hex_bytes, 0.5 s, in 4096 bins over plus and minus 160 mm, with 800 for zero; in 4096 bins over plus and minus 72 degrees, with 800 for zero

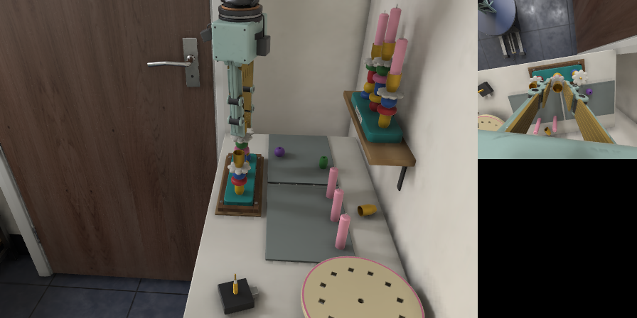R 3 415 805, 0 100 0, 36 0 93, 36. Base. Camera 599, 0 54 84, 100 1 0

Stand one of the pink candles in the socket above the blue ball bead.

7337E25FA8657946FCBDF800800800
